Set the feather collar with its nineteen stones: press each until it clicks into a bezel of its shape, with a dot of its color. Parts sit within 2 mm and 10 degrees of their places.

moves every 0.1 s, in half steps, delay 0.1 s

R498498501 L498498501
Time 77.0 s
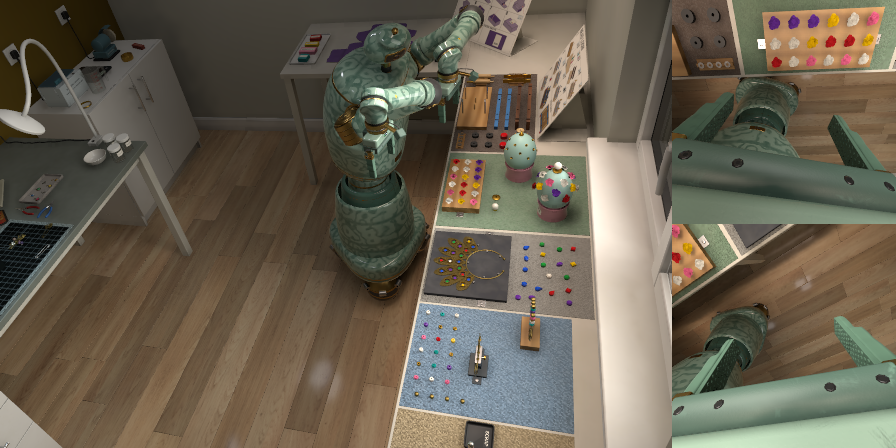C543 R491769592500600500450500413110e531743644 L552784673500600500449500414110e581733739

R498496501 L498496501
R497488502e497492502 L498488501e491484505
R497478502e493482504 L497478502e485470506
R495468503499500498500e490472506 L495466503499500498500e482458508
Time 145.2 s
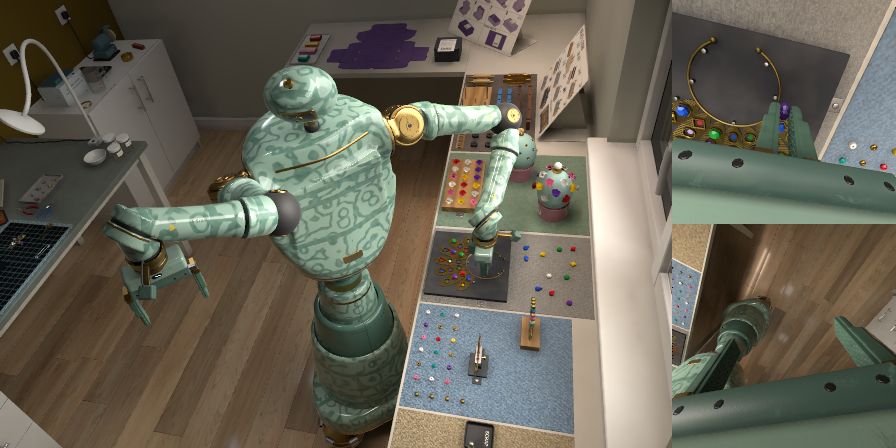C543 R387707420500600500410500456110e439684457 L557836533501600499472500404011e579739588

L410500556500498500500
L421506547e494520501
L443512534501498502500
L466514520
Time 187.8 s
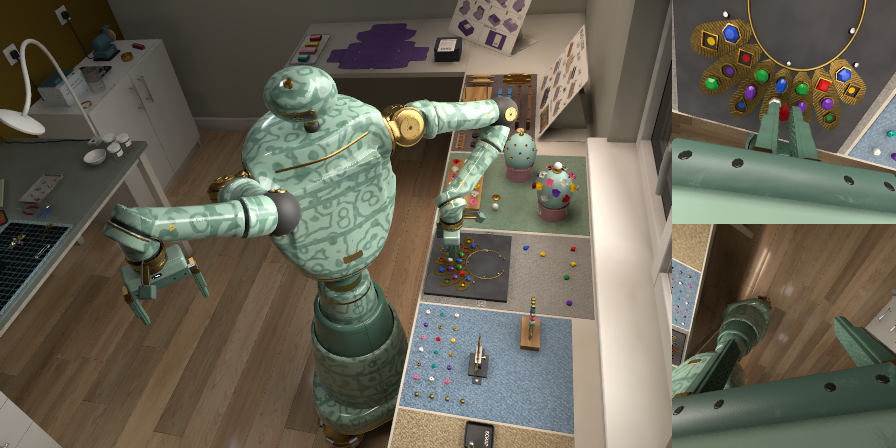C543 R387707420500600500410500456110e439684457 L534836554500600500481500402013e578737593

L463512520501512502500
L483508510
L495502503
hold
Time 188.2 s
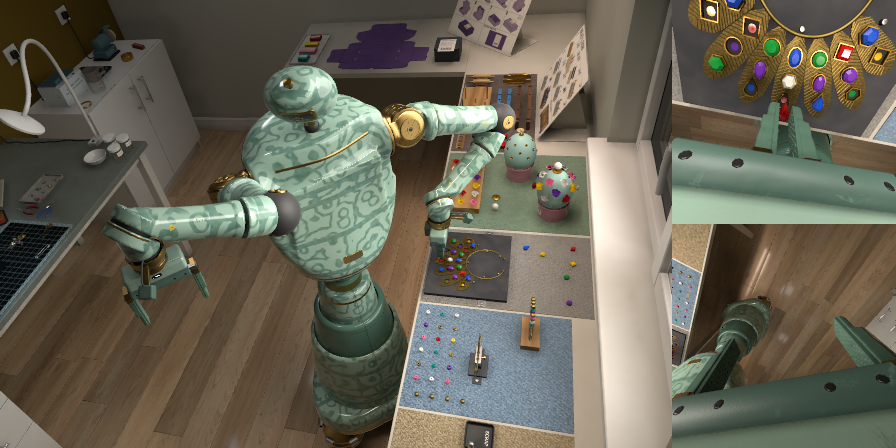C543 R387707420500600500410500456110e439684457 L528838558500600500474500404013e576742593

hold
L500514500499504498500
L500526500499506498500e499516487
L500528500
L502522499
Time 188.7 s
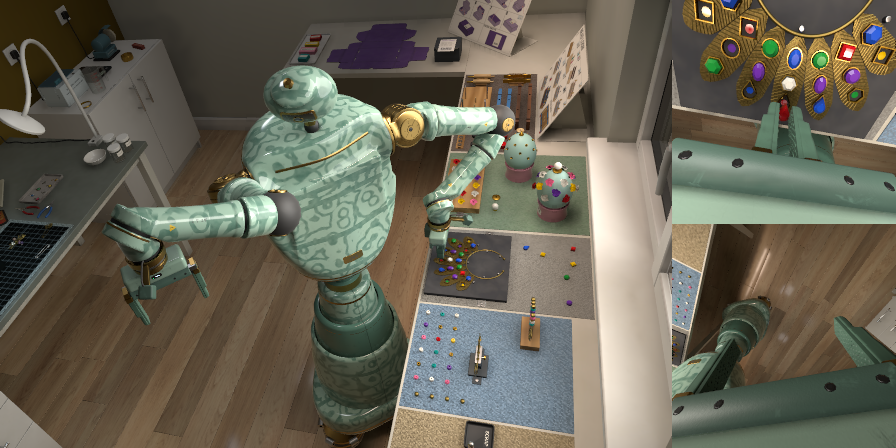C543 R387707420500600500410500456110e439684457 L528840558501600500471500404013e576744592

L501520502
L498516501
L498514501
L500514500
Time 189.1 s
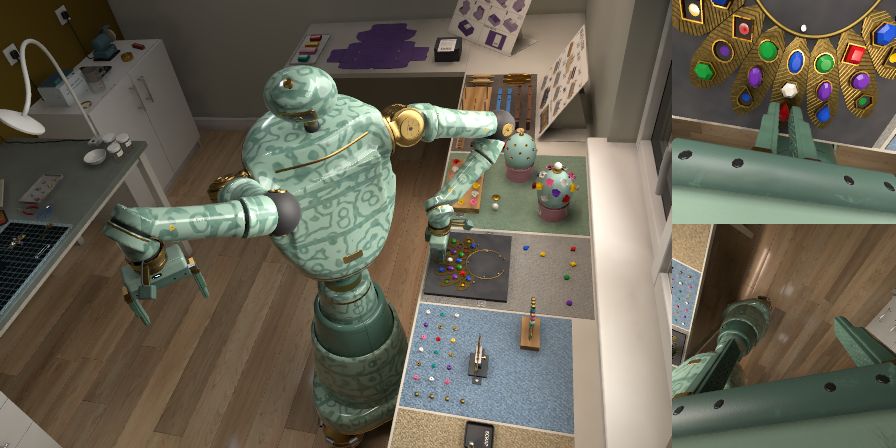C543 R387707420500600500410500456110e439684457 L528844558501600500471500404013e576746591

L500514500
hold
L500504500
L500496500
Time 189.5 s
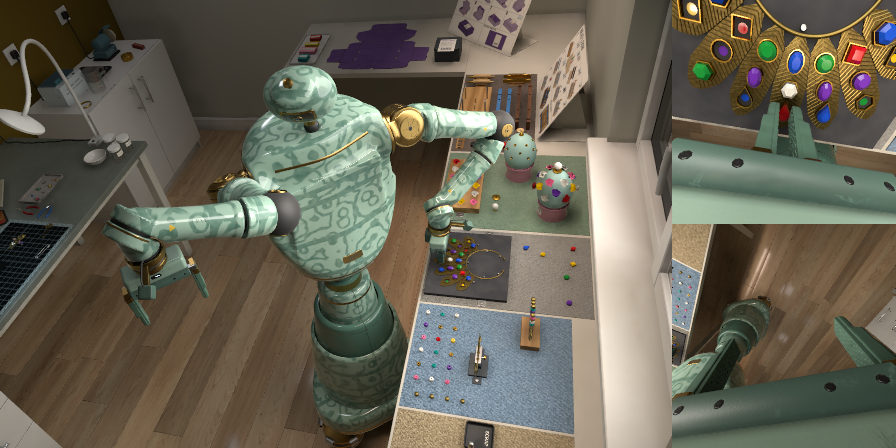C543 R387707420500600500410500456110e439684457 L528845558501600500471500404013e576747591

L500494500
hold
hold
L500494500500500500510
L500494500500500500504
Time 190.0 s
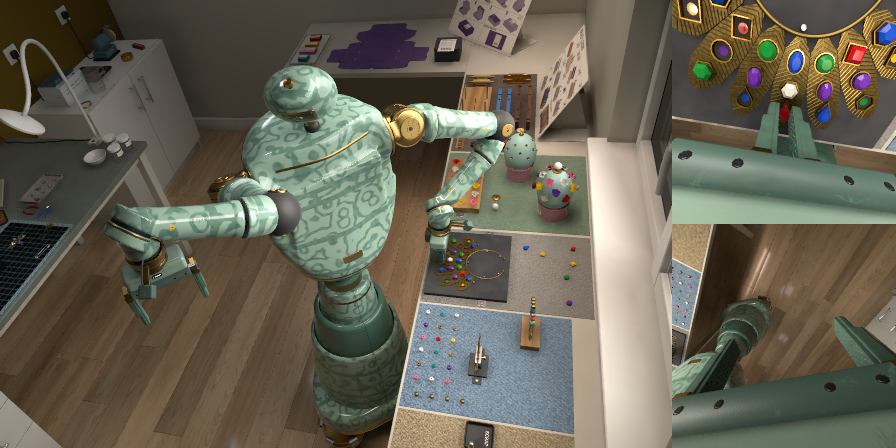C543 R387707420500600500410500456110e439684457 L528845558500600500471500404013e576746591

hold
hold
L499492503
L498480501
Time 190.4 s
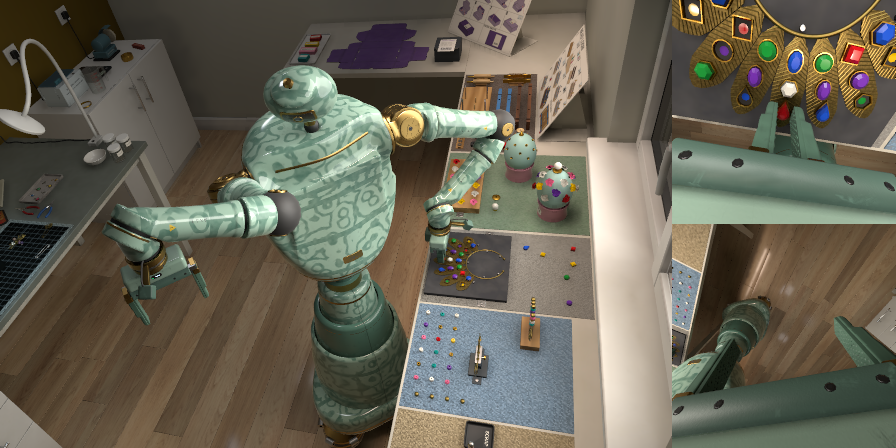C543 R387707420500600500410500456110e439684457 L528844558500600500471500404017e576746591

L507474500500498500500
L523476500500494500500
L553482503500484500510
L583486507500476500500
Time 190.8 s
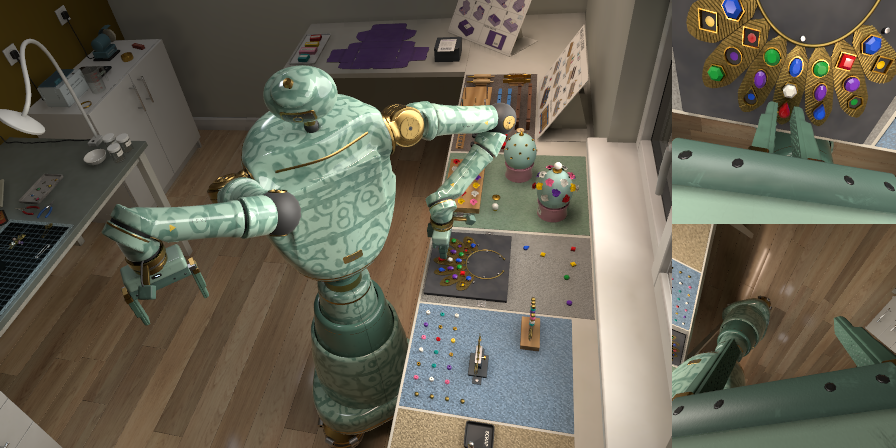C543 R387707420500600500410500456110e439684457 L531839558500600500474500403017e577742593

L608490510500468500500
L620494510500464500500
L624498510500464500500
L626502509500464500500
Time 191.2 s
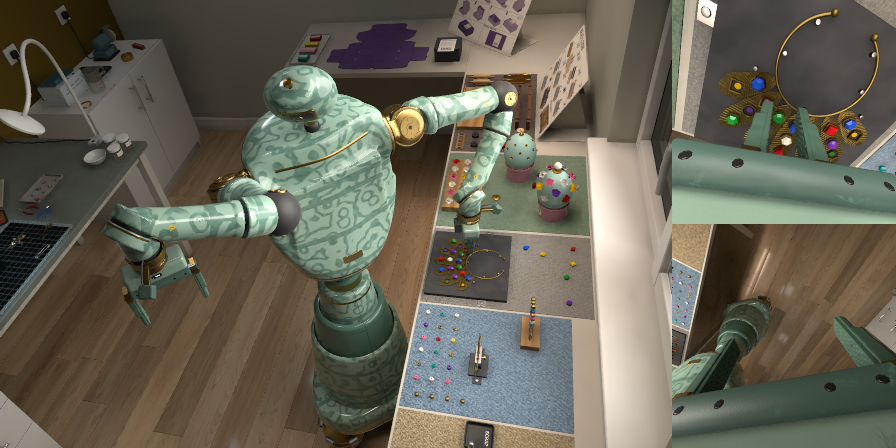C543 R387707420500600500410500456110e439684457 L554838560500600500497500400027e578727598

L627506511500464500500
L627510511499462498500
L620514510499464498500
L606518510500468500500
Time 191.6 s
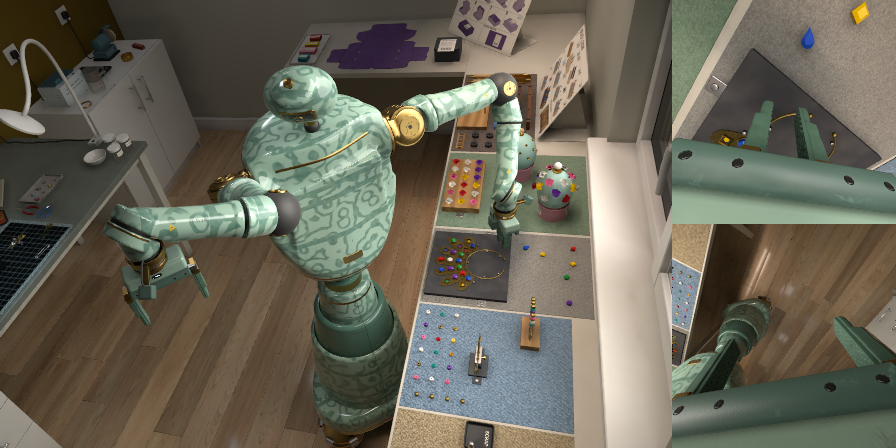C543 R387707420500600500410500456110e439684457 L580839562500600500524500403027e578721599

L583520507500476500500
L556520504500484500500
L529516502499492498500
L510508501501496497500
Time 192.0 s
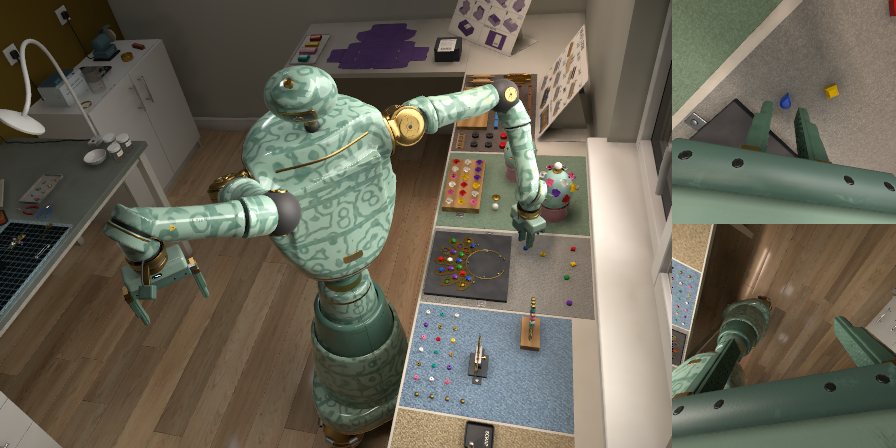C543 R387707420500600500410500456110e439684457 L596843563500600499539500408027e579725597

L501502502
hold
hold
L498508501500502500497
L498516501500504500500
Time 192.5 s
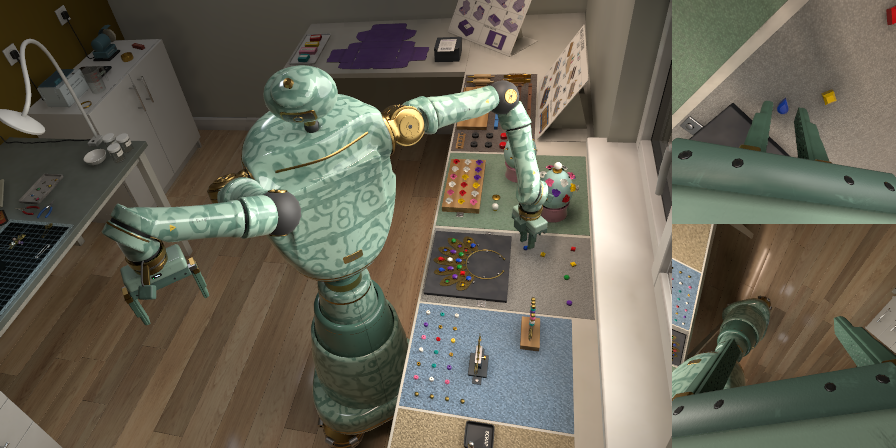C543 R387707420500600500410500456110e439684457 L596844563501600500540500408027e579727597

L498518501
L500514500
L500510500
hold
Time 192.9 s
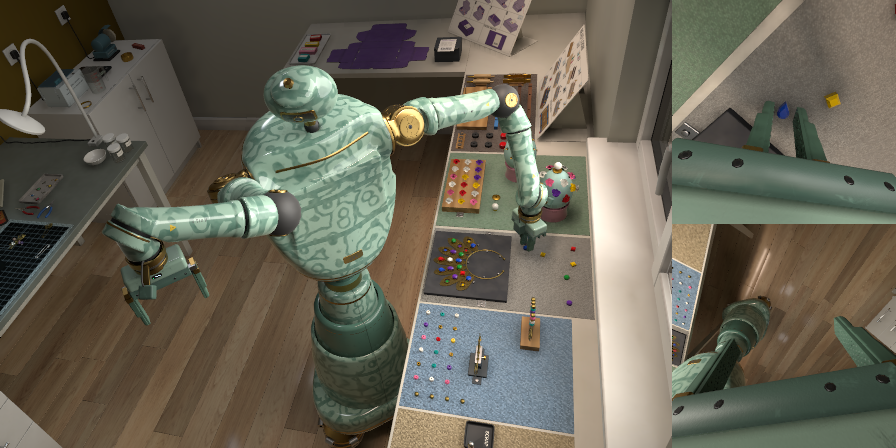C543 R387707420500600500410500456110e439684457 L596847563501600500538500407024e579729596

hold
L499500503500500500476
hold
hold
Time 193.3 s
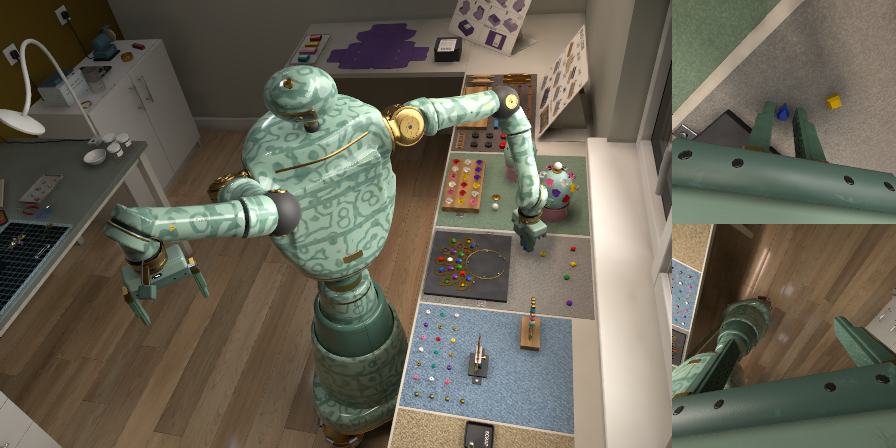C543 R387707420500600500410500456110e439684457 L596848563501600500538500407014e579730595

L500500500
L500498500
L500486500
L497474499
L484470500500504500500
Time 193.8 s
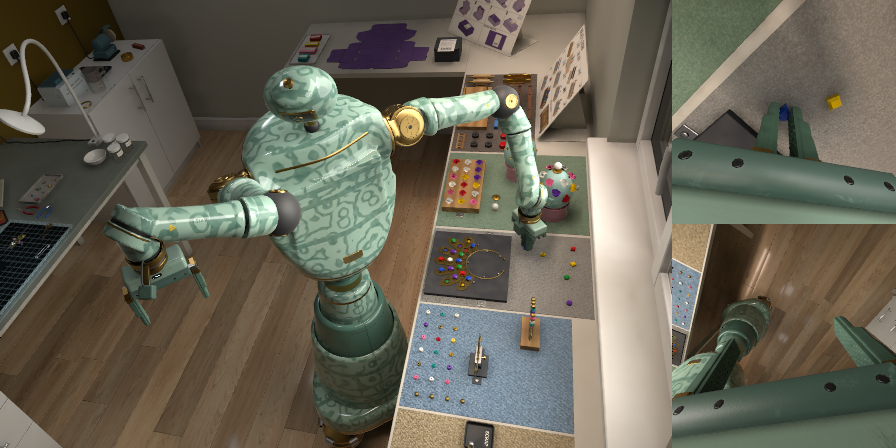C543 R387707420500600500410500456110e439684457 L596847564501600500538500407013e579729596

L466474502501510502500
L436474505501520502500
L410472509500526500500
L391472509498532501500
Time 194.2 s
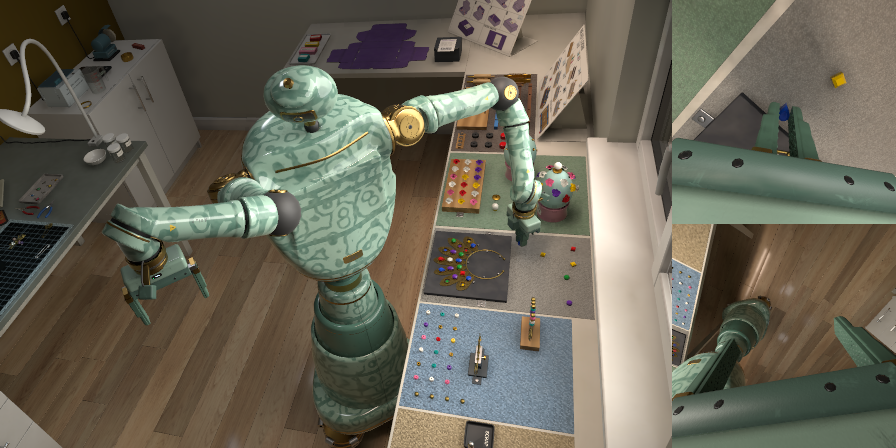C543 R387707420500600500410500456110e439684457 L589841564500600500531500405013e578723598

L384476508498534501500
L382482509501534502500
L382486509501534502500
L382490509500536500500
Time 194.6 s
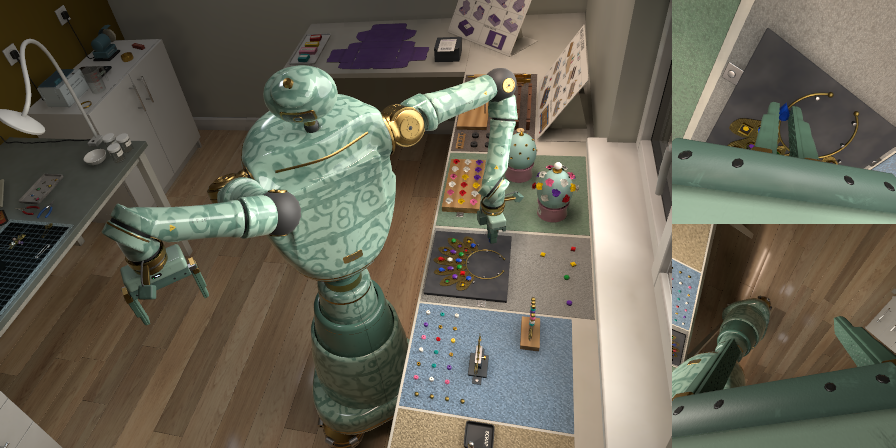C543 R387707420500600500410500456110e439684457 L566836566501600500508500400013e577719601

L385494510500536500500
L396500508500532500500
L409504507498526501500
L435510504498518501500
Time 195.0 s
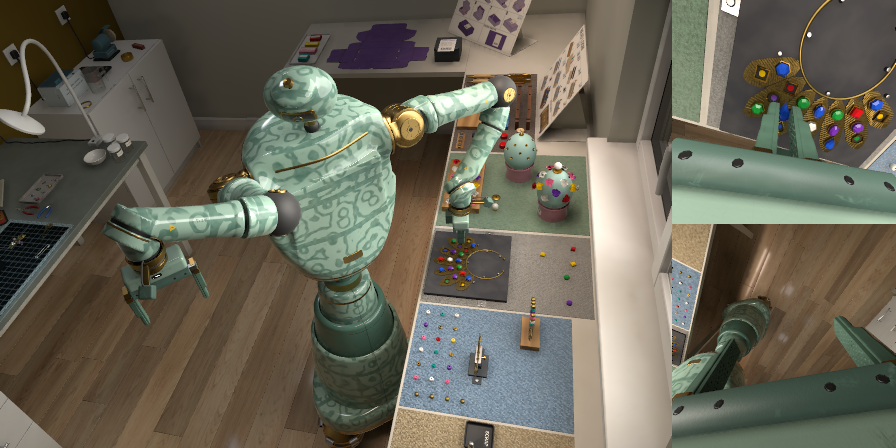C543 R387707420500600500410500456110e439684457 L543835568501600500483500401013e578725599

L458514504501512502500
L480512502
hold
hold
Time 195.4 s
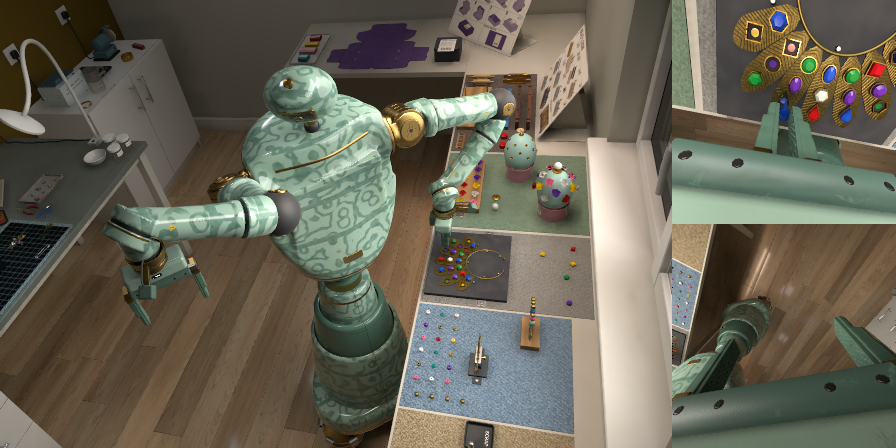C543 R387707420500600500410500456110e439684457 L533837568500600500474500404013e577733598

hold
L500512500
L500526500e500520488
L500528500e501522486
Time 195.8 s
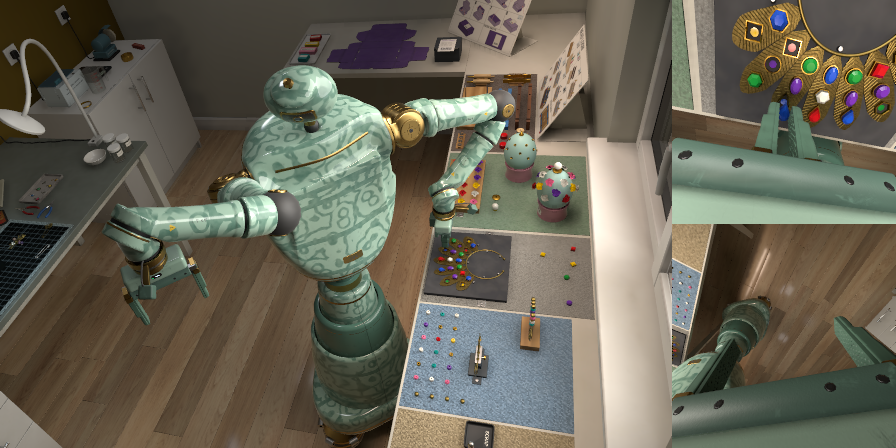C543 R387707420500600500410500456110e439684457 L533840568500600500474500404013e577734598

L502522499
L499518503
L499516503
L500514500
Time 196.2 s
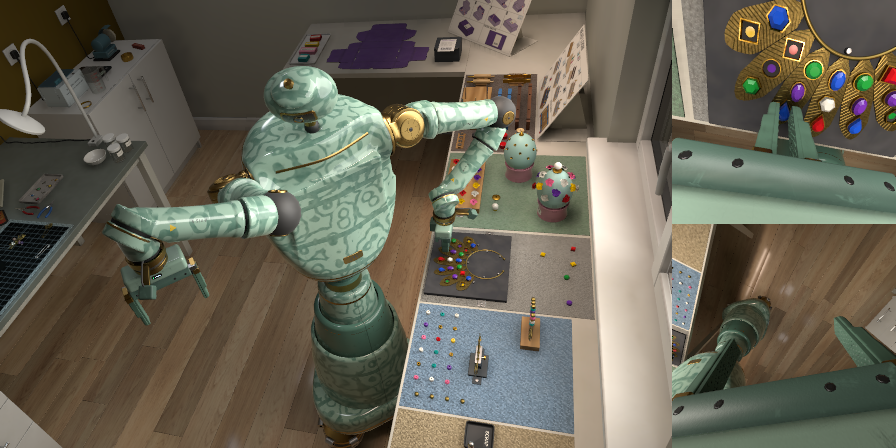C543 R387707420500600500410500456110e439684457 L533844568500600500474500404013e577738596

L500514500
L500516500
L500512500
L500504500
L500498500
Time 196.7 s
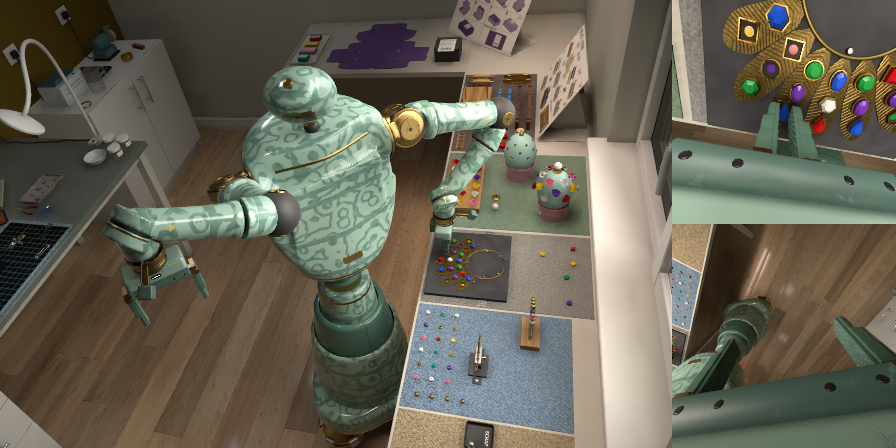C543 R387707420500600500410500456110e439685457 L533845568500600500474500404013e577739595

L500496500
hold
hold
L500496500499500498510
L500496500499500498504
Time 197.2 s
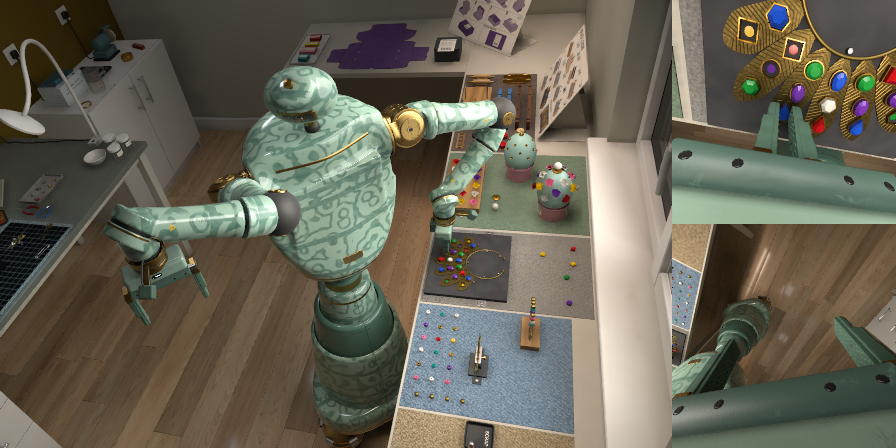C543 R387707420500600500410500456110e439684457 L533845568500600500474500404013e577739595

hold
hold
L501492502
L501480502
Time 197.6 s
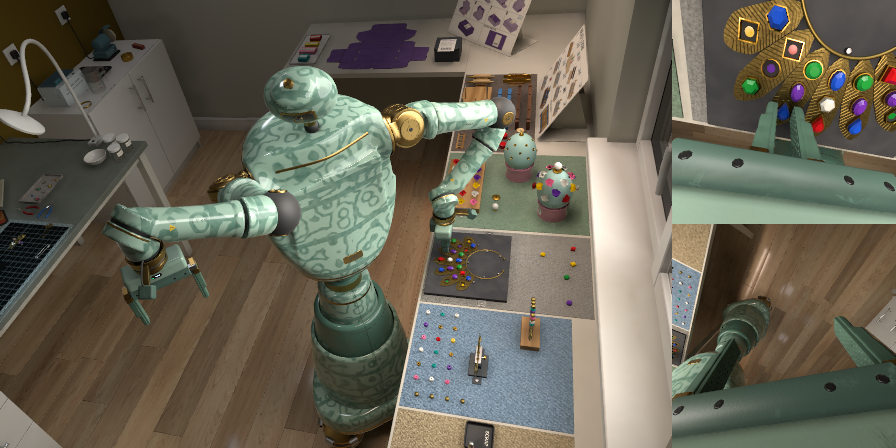C543 R387707420500600500410500456110e439684457 L533844568500600499474500404017e577739596

L507474496
L520478491
L545484478500502500510
L573488466
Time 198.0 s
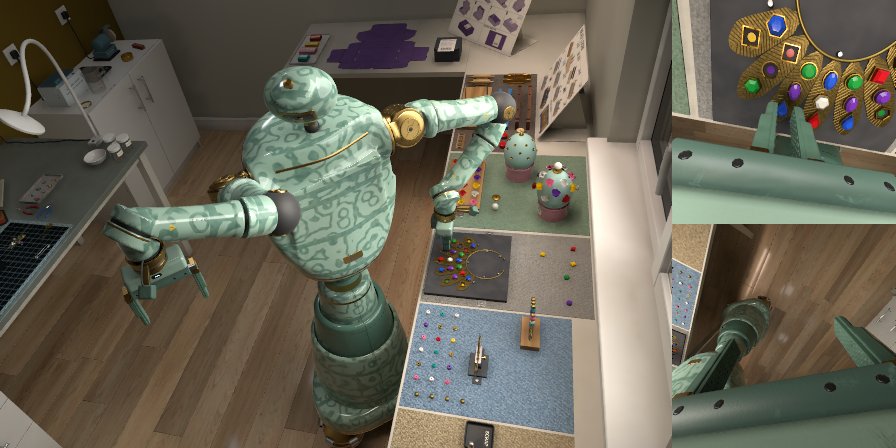C543 R387707420500600500410500456110e439684457 L535840567501600499474500404017e577734597

L596490455500502500500
L608492450500504500500
L611494448
L613496447500504500500
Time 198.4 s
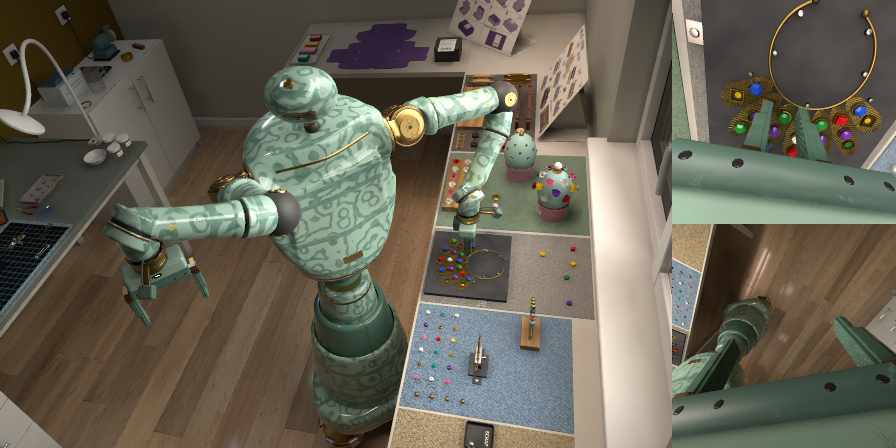C543 R387707420500600500410500456110e439684457 L550838560500600500472500404027e578727598

L613498447500504500500
L613502447500504500500
L611504448500504500500
L611506448500504500500
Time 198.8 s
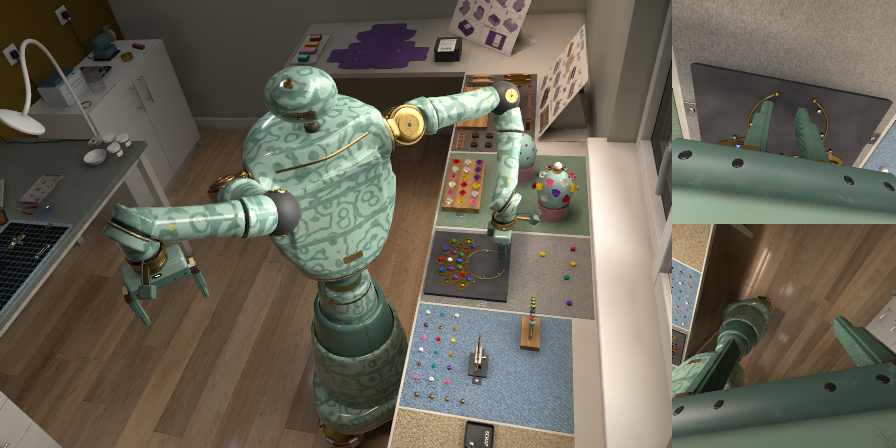C543 R387707420500600500410500456110e439684457 L577838548500600500470500405027e579727595

L611510448500504500500
L613514447499504498500
L606514451499504498500e506544439
L595516456
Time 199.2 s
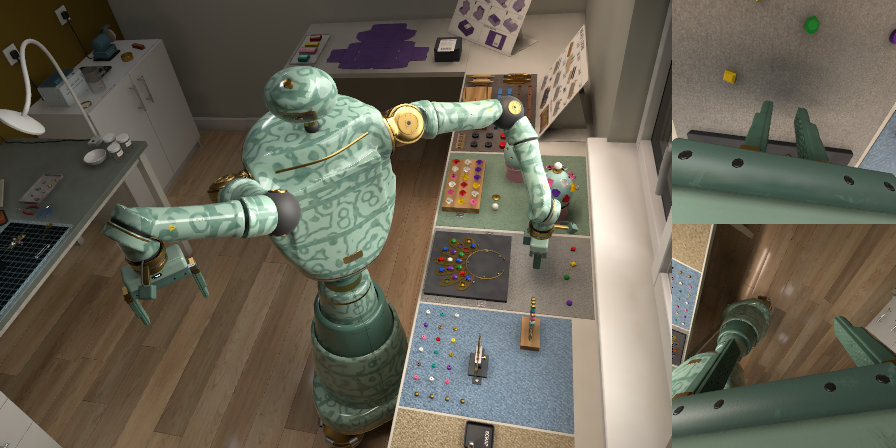C543 R387707420500600500410500456110e439684457 L600840537500600500467500406027e581735587

L575516465501502497500
L548518479
L526514489501502497500
L511508498
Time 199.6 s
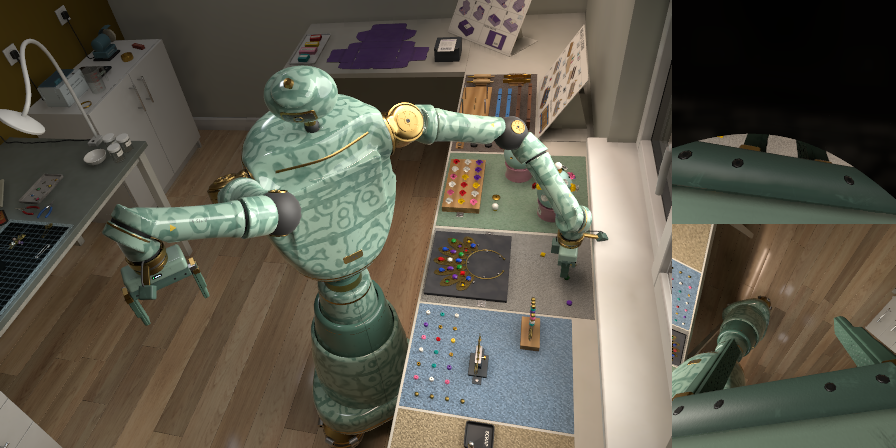C543 R387707420500600500410500456110e439684457 L616843529500600500466499406027e580743575

L503502501
L498500501500500500500
hold
hold
L500508500500504500497
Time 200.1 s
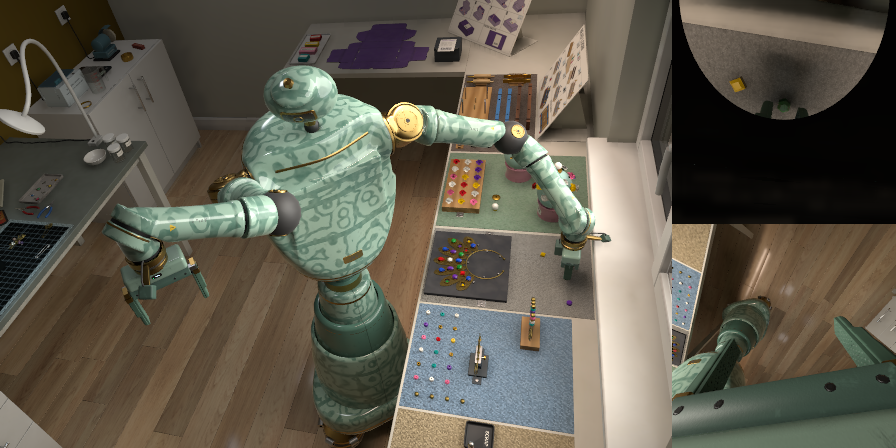C543 R387707420500600500410500456110e439684457 L617844529500600500465500406027e580745573

L501516502500508500500
L500520500
L500514500
L498508501
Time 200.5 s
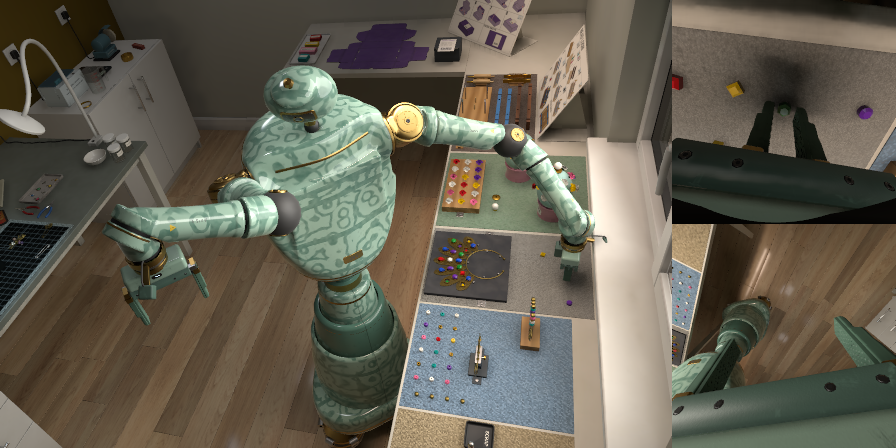C543 R387707420500600500410500456110e439684457 L618847529500600500462500407024e579747572

L499504503500500500476
hold
hold
hold
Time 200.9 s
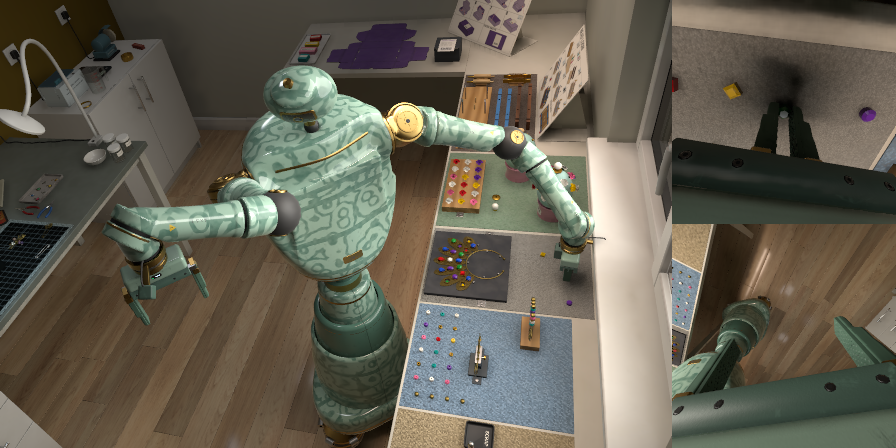C543 R387707420500600500410500456110e439684457 L617848529500600500462500407014e579748571

L501498502
L501488502
L498476501500502500500
L484474500500512500500
L464476503500526500500
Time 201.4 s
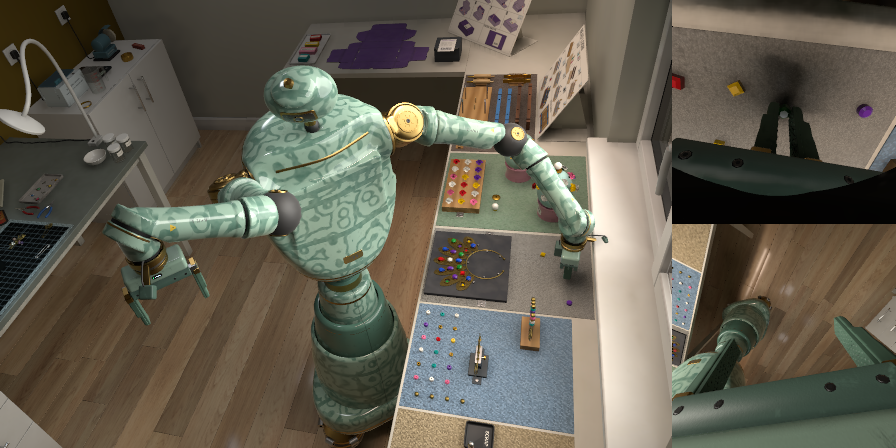C543 R387707420500600500410500456110e439684457 L617845529500600500462500408014e580746573

L436478505500550500500
L410478509500574500500
L389478510501588502500
L382478509501594502500
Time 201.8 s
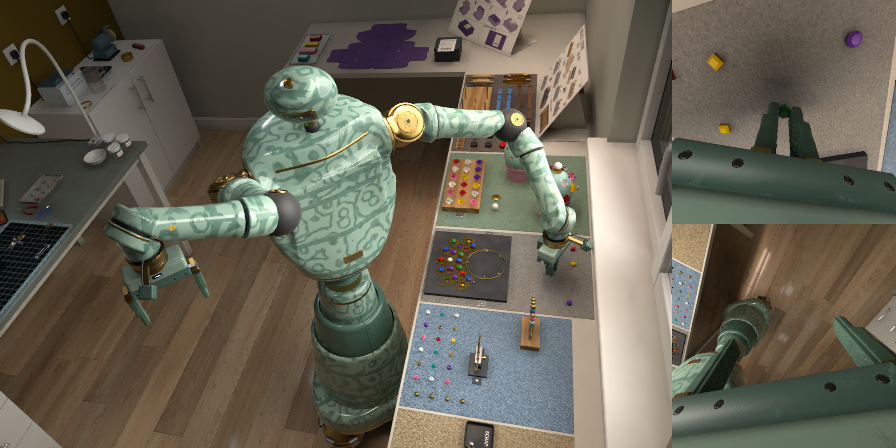C543 R387707420500600500410500456110e439684457 L603840530501600500427501431014e581739581

L381480510501596502500
L381484510501596502500
L381488510501596502500
L381490510501596502500
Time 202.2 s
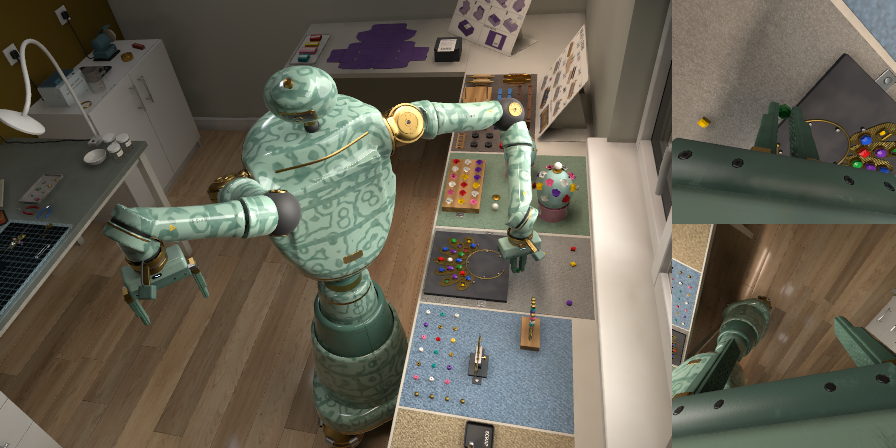C543 R387707420500600500410500456110e439684457 L578837532501600500400501493014e581735587

L381492508499596503500
L381496508501596502500
L382498509501596502500e498530478
L383500511501594502500e496538470
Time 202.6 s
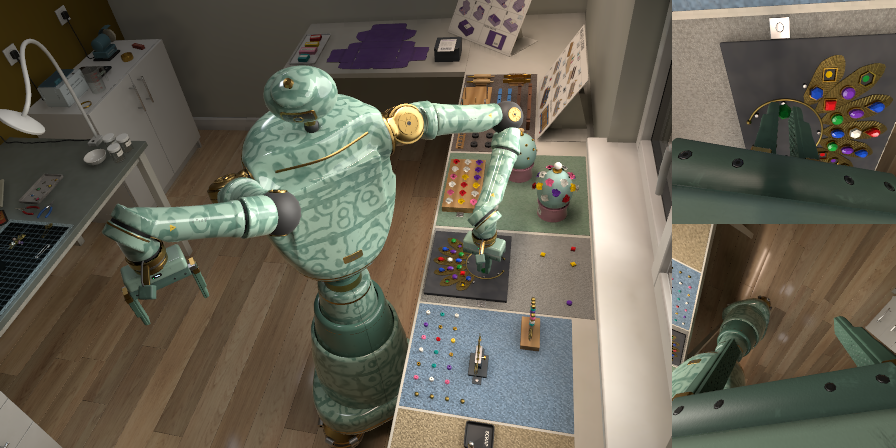C543 R387707420500600500410500456110e439684457 L557835533501600500414501551014e580737587

L396502508500586500500e494542466
L409506507500574500500
L436510505500552500500
L458512504501532502500
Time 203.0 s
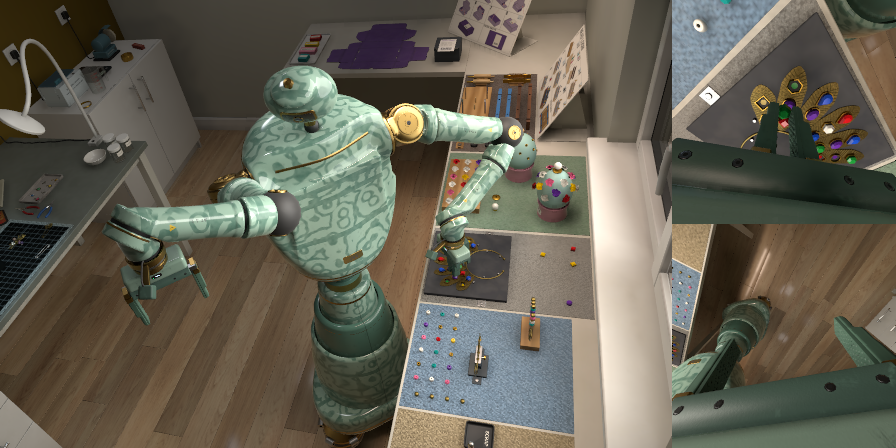C543 R387707420500600500410500456110e439684457 L533836535501600500465500594014e579746580

L479506501499514503500
L494502501498504501500
hold
hold
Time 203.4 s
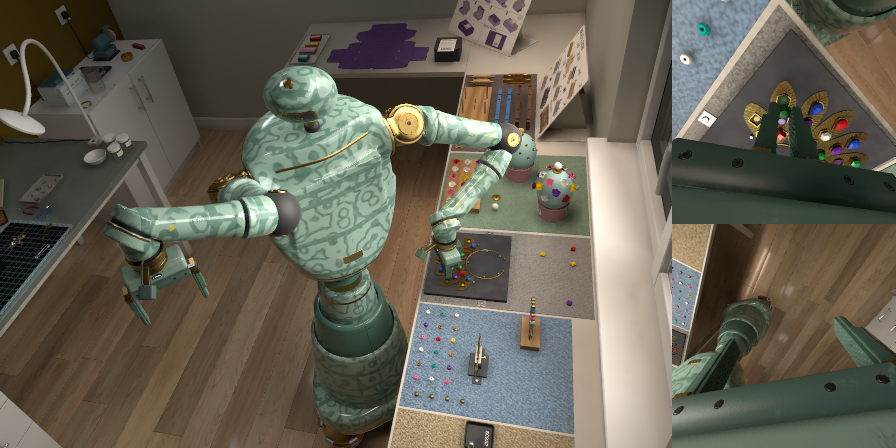C543 R387707420500600500410500456110e439684457 L529838536500600500475500597014e578749578

L499512498
L499526498
L500528500
L499524503500498500500
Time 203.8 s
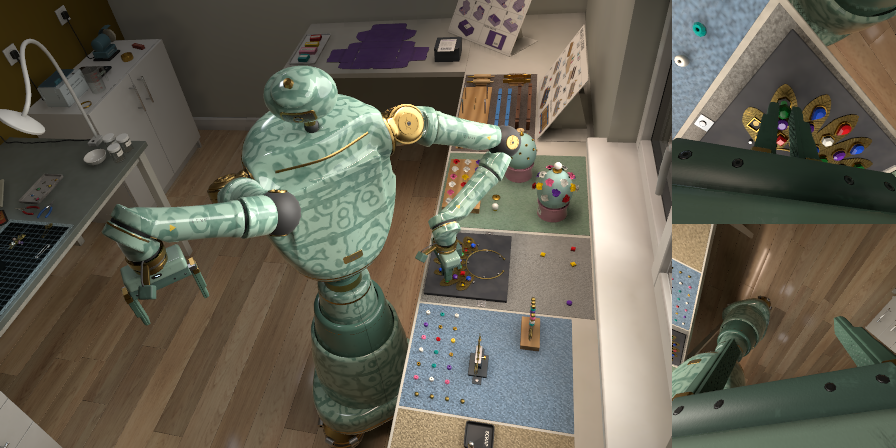C543 R387707420500600500410500456110e439684457 L529841535500600500475500597014e577751578

L500518500
L500516500
L500514500
L498518501
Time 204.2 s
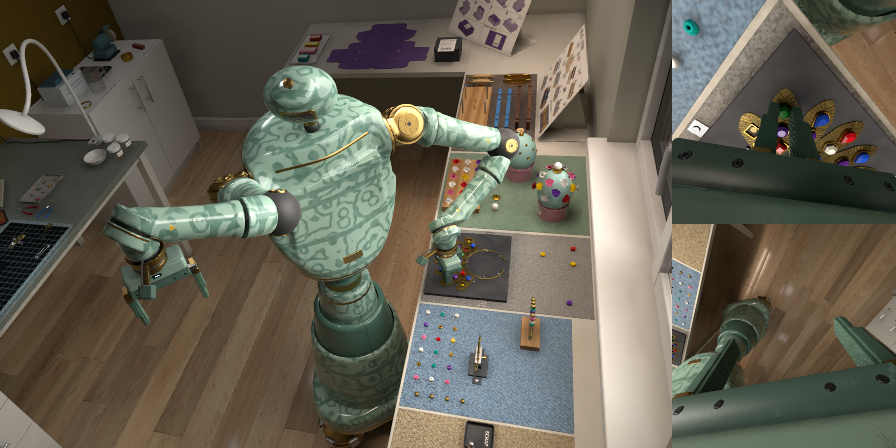C543 R387707420500600500410500456110e439684457 L529844535500600499474501597014e576753577

hold
hold
L499506503
L499498503
hold
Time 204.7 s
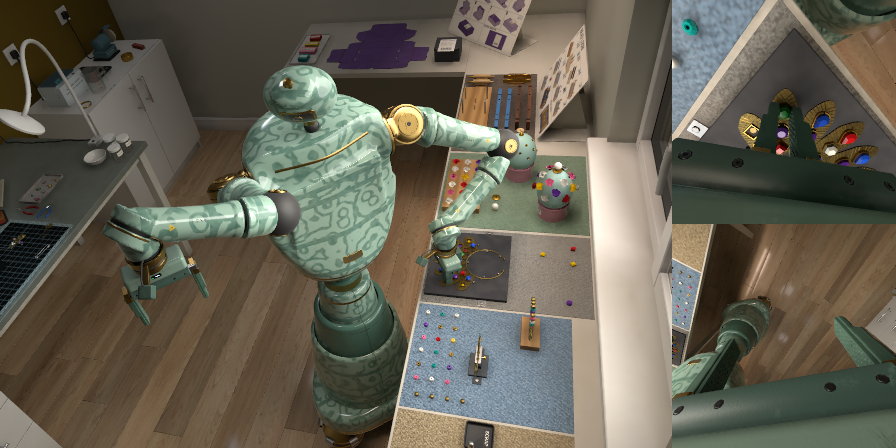C543 R387707420500600500410500456110e439685457 L529844535500600499474501597014e576753577

L498496501
hold
hold
L498496501500500500510
L498496501500500500504
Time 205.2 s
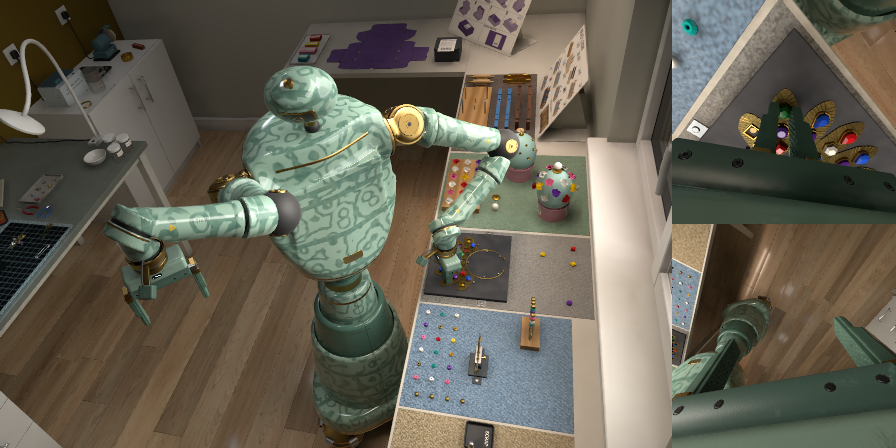C543 R387707420500600500410500456110e439684457 L529844535500600499474501596014e576753577

hold
hold
L503498501
L503488501
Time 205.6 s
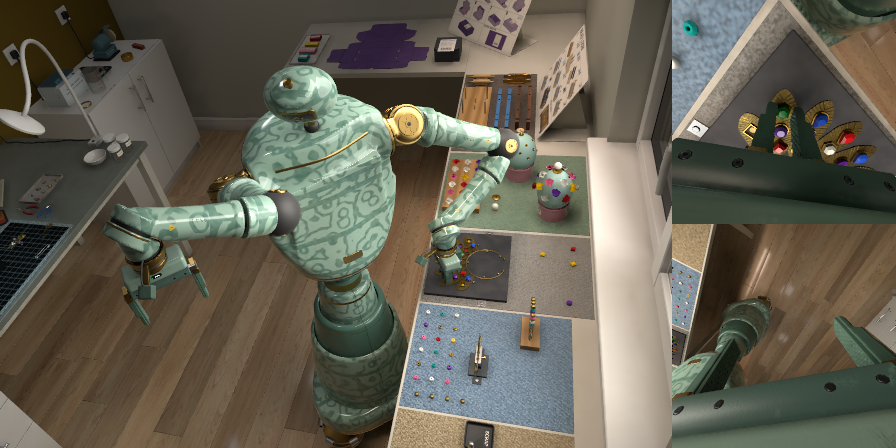C543 R387707420500600500410500456110e439684457 L529844535500600499474501597018e576753577

L503476501
L514476504500496500500
L532480507500490500508
L565484515500480500500
